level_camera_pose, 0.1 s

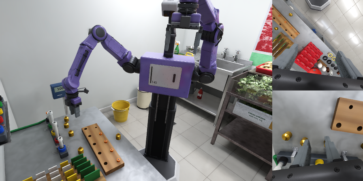R -354 590 833, 0 100 0, 80 0 -60, 36. L 176 123 623, 0 100 0, 96 0 -28, 94. Base. Camera 704, 2 44 90, 100 -4 0
R412648458500600500580500440036 L544531406500600500596500472094 B500500500

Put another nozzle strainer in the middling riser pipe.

R426651452500600500580500441036
